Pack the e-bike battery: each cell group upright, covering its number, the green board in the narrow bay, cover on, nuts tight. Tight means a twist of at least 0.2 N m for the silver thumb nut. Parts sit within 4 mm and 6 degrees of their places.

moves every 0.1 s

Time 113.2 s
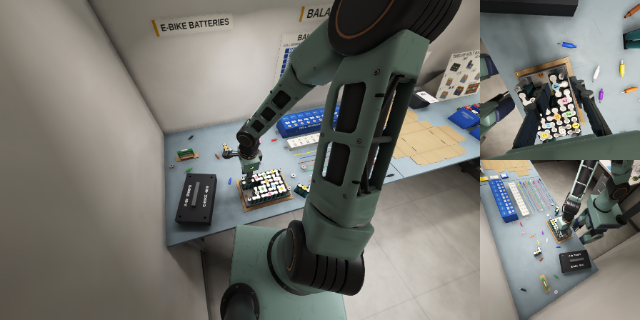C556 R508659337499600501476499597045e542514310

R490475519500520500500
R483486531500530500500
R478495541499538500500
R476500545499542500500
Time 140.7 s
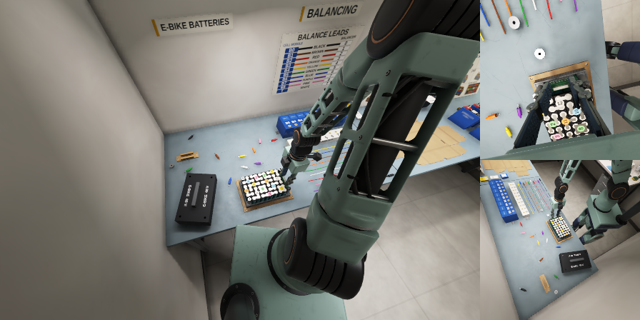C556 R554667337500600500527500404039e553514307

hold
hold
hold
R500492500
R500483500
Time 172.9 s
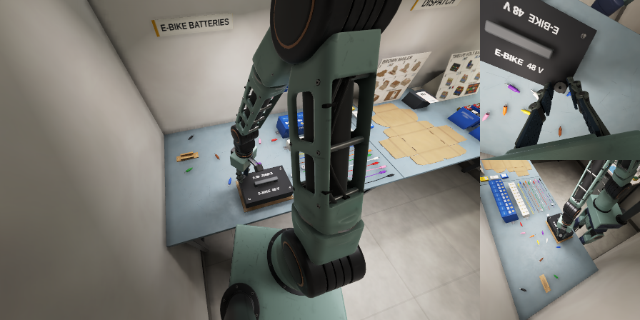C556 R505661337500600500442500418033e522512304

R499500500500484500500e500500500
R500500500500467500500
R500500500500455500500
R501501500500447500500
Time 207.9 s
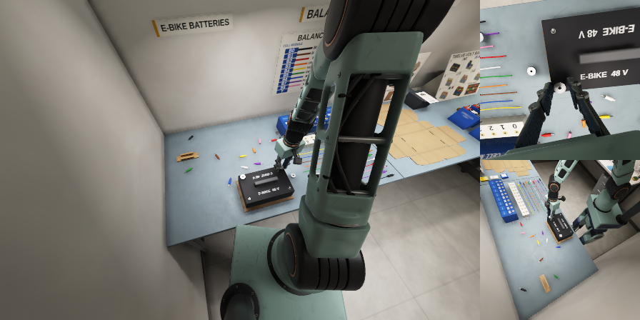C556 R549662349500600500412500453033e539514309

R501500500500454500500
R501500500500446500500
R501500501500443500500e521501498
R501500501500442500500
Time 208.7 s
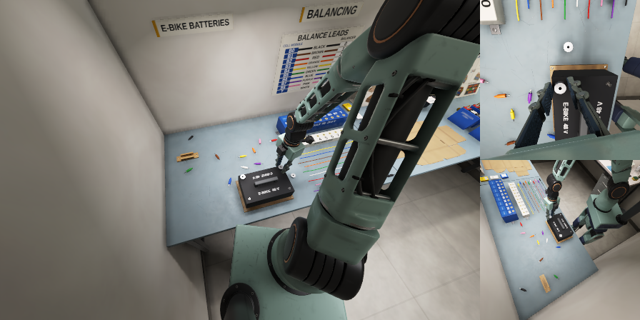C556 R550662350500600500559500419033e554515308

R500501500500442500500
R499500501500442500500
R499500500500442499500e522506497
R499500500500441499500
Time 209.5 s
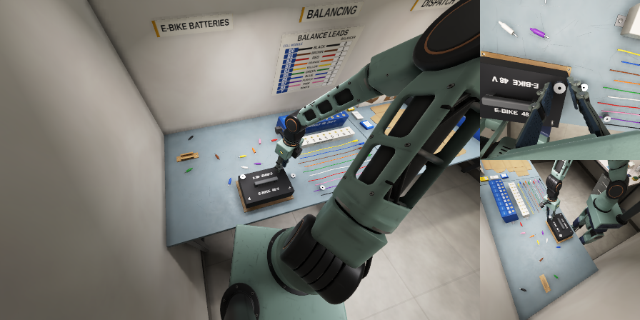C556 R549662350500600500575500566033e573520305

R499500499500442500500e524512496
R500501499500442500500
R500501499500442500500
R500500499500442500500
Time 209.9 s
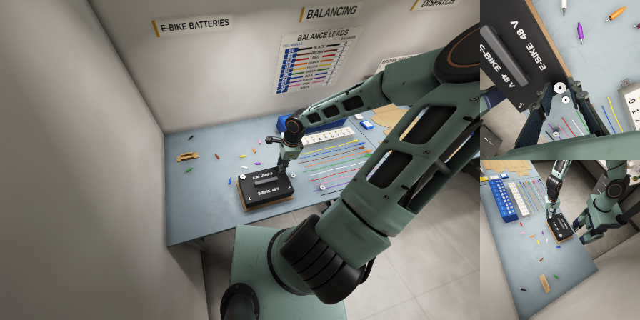C556 R549662350500600500497500600033e582525304

R500500499500441499500e522515496
R501500499500444499500
R501500500499450500500
R500500500499460500482
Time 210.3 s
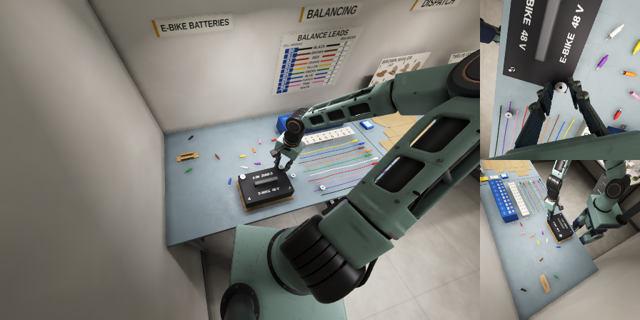C556 R549662349500600500424500565033e591531302

R500501500500477500500
hold
hold
hold
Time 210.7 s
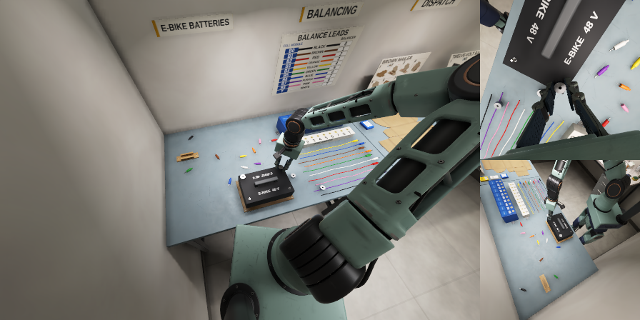C556 R549662349500600500412500548023e592532302

hold
R501500500500500500491
hold
hold
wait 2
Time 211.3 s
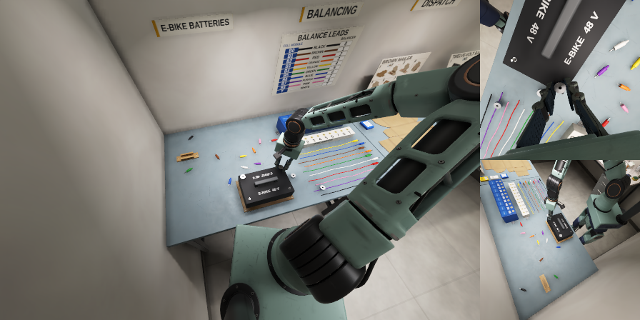C556 R549662349500600500412500548022e593533302

R500500499500517500500
R500500500500534500500e491492502
R500500500500547500500
R500500500500555500500
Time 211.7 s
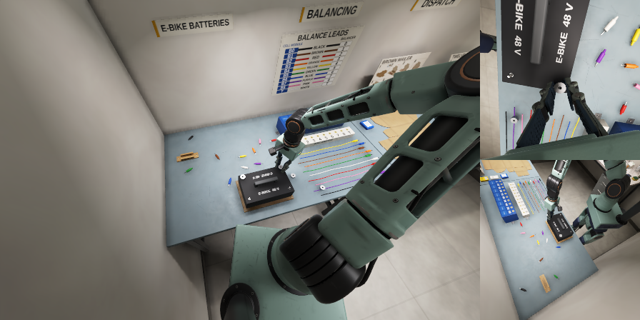C556 R549662349500600500433500574022e589530303

R500500500500559500500e480486503
R500500500500559500500
R500500501500559500500
R500500501500559500500
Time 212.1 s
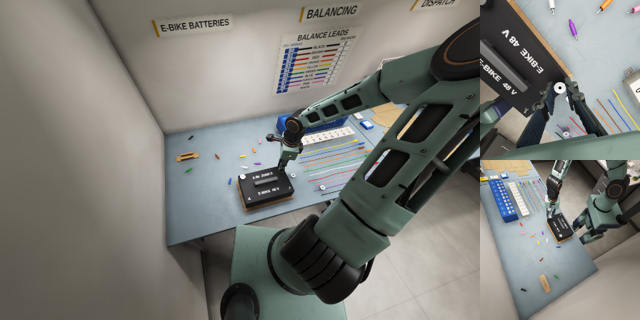C556 R549662350500600500525500597022e579524304

R500500501500558500500e480490503
R500500501500558500500
R501500501500559500500
R501500501500559500500
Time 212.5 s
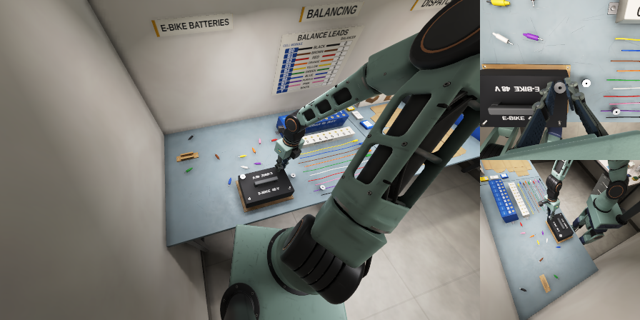C556 R549662350500600500591500542022e570519306

R501500501501559500500
R501500501501558500500
R501500501500558500500e483495502
R502500501500559500500
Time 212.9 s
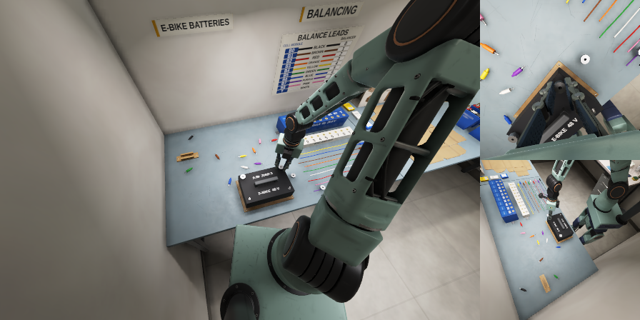C556 R549662350500600499590500457022e561516307

R502500500501559500500
R502500500501559500500
R502500500500558500500
R501500500500559500500
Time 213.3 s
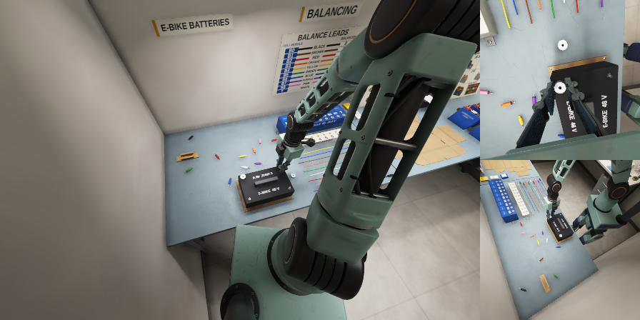C556 R549662350499600500523500403022e552515308

R501500499500558499500
R501500499500558499500e482498502
R501500499500558500500
R500500499500557500500
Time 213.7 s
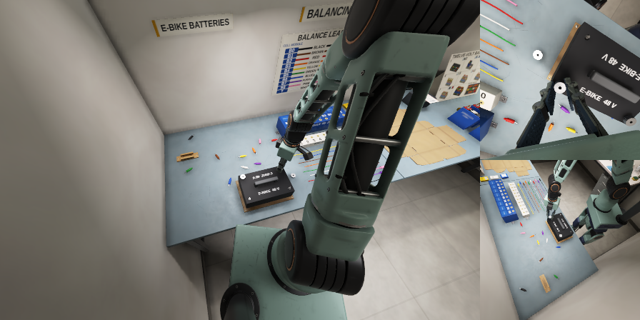C556 R549662349500600500449500414022e545514309

R500500499500550500500
R500500499500539500511
R500500499500523500500
hold
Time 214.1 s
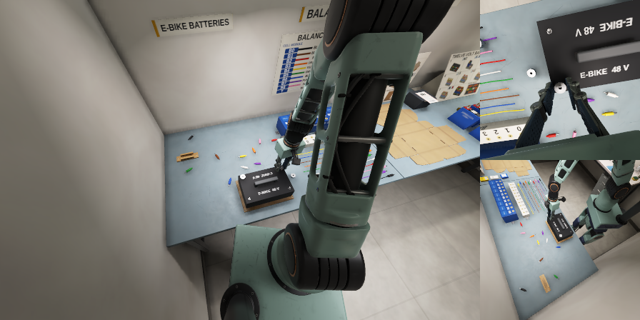C556 R549662349500600501406500466028e539514310

R500500500499501500500
hold
hold
hold
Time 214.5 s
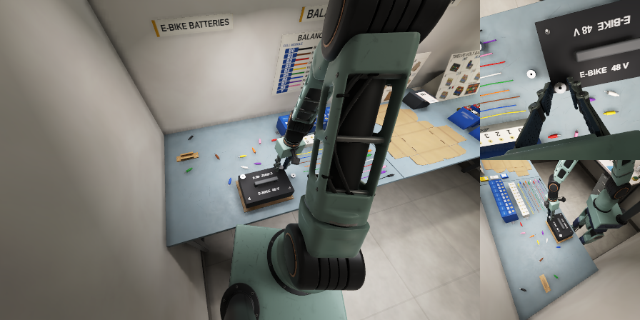C556 R549662349500600500405500468033e538514310

R500500499500484500500
R500500500500466500500
R501500500500453500500
R501500501500446500500e520499497
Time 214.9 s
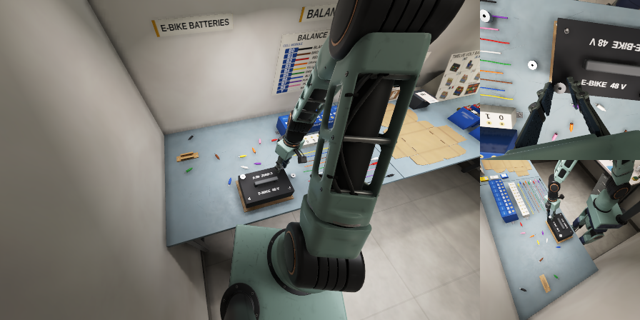C556 R549662349500600500427500431033e542514310

R501500501501442500500
R501500501500441500500
R500500500500442500500
R500500501500442500500
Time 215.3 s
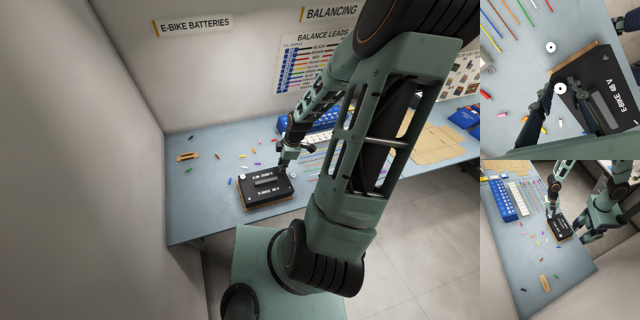C556 R549662350500600500496500400033e550514308

R500500500500441500500e522503498
R500500501500441500500
R500500501500441500500
R499500500500442500500
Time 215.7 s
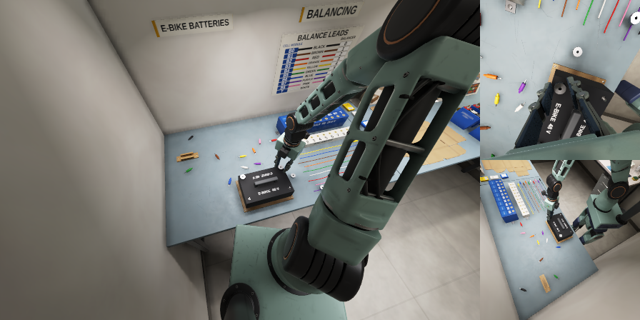C556 R549662350500600500575500434033e559516307

R499500500500443500500e522506497
R499500500500443500500
R500500500500442500500
R499501500500442500500e523509497
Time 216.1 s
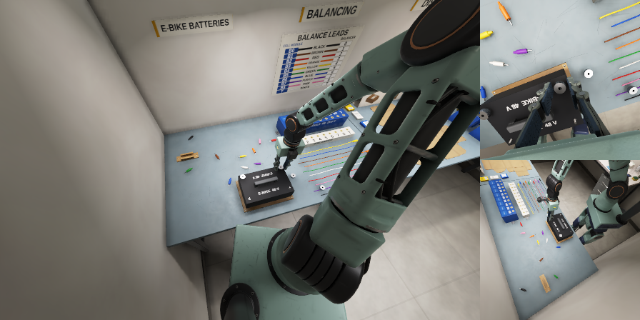C556 R549662350500600500599500516033e568519306

R500500499500442499500
R500500499500442499500
R499500499499442500500e524512497
R500501499499443500500
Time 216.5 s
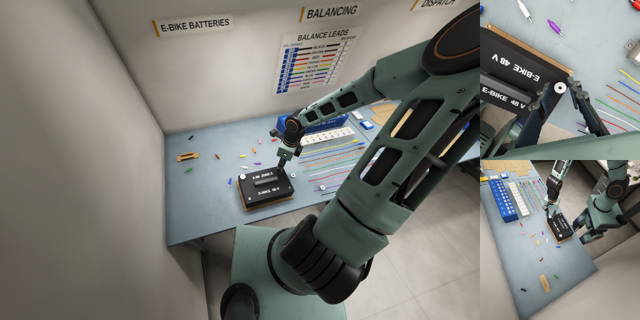C556 R549662350500600500539500592033e578523305

R500501500500442500500
R499500499500441500500e522514496
R500500499500442500500
R501500499500444500500
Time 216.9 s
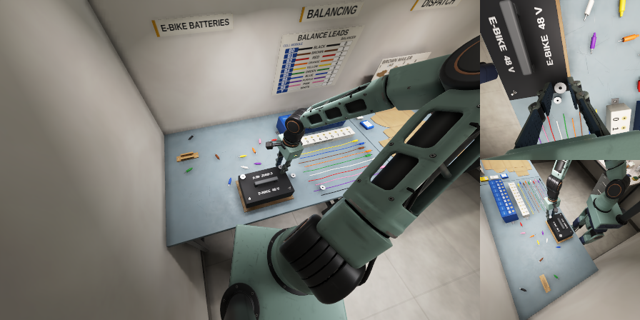C556 R549662349500600500455500589033e587529303

R501500499500450500500e517513497
R500500500500461500482
R500501500500477500500
hold
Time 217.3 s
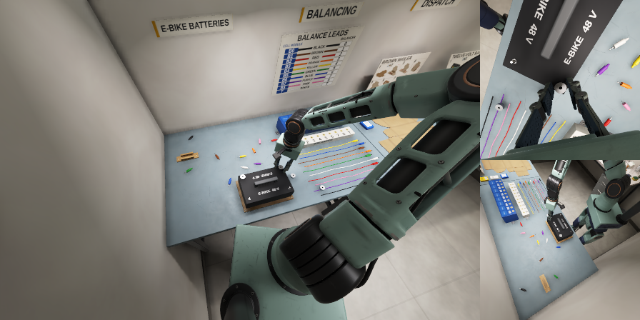C556 R549662349500600500413500549026e593533302

R500500500
hold
hold
hold
hold
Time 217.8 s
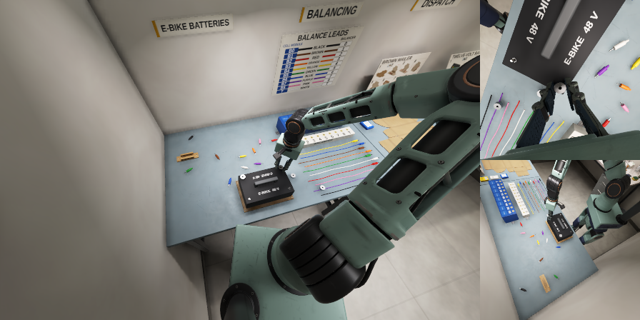C556 R549662349500600500413500549023e593533302

R500500499500516500500
R500500500500533500500e490492501
R500500500500546500500
R500500500500554500500
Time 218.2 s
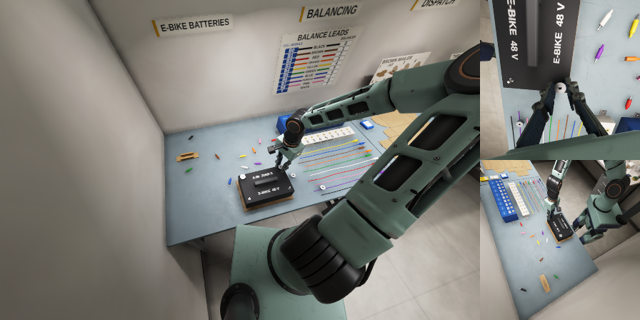C556 R549662349500600500450500587023e589530303

R500500500500558500500e481486504
R500500500500558500500
R500500500500558500500
R500500501500558500490
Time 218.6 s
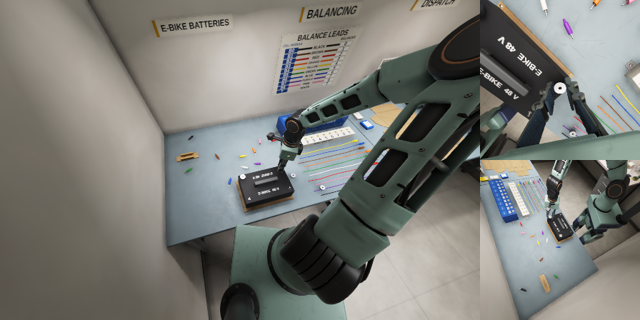C556 R549662350500600500524500597023e580524304

R501499501500559500500e480490503
R501499501500559500500
R501499501500558500500
R501499501500559500500
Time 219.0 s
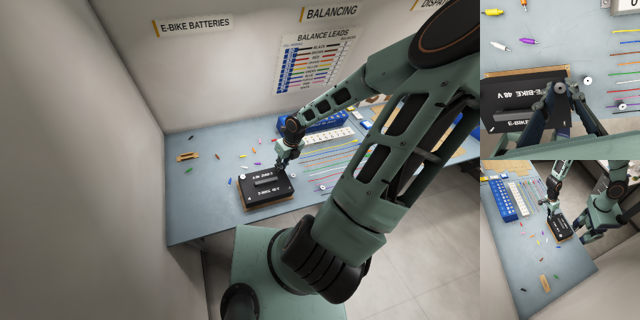C556 R549662350500600500595500532023e571520306

R501499501500558500500
R501499500500558500500
R501499500500559500500e482494502
R501499500500559500500
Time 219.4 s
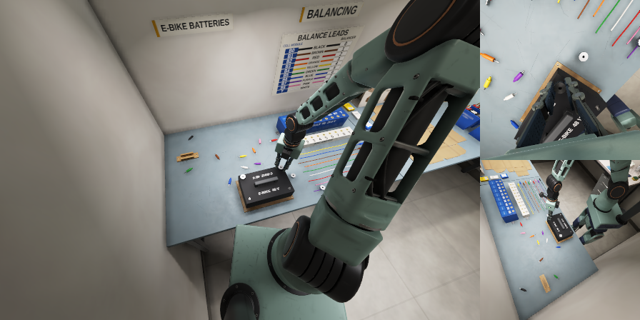C556 R549662350500600500590500456023e562517307

R501499500500558500500
R501499500500558500500
R501499499500558500500
R501499499500559500500
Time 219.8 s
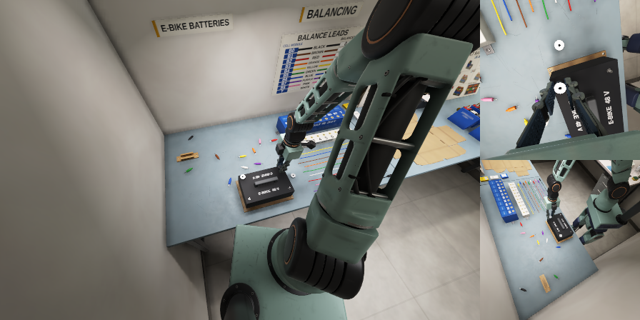C556 R549663350499600500512500401023e553515308

R501499499500558499500e481498501
R500499499500558499500
R500499499500558500500
R500499499500557500500
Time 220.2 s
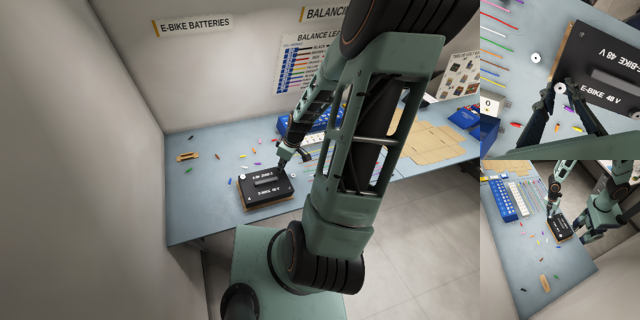C556 R549662349500600500439500420023e545514309

R500499499500550500500
R499499499500539500510
R500499499500522500500
hold
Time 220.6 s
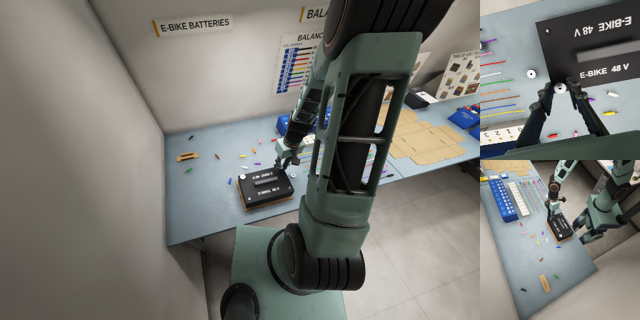C556 R549662349500600501405500467031e539514310

hold
R499500500
hold
hold
hold
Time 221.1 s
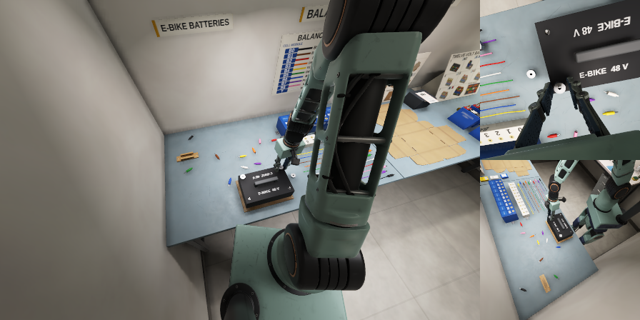C556 R549662349500600500405500468033e538514310

R501500500500484500500
R501500500500467500500
R501500501500454500500e517500499
R501500501500446499500
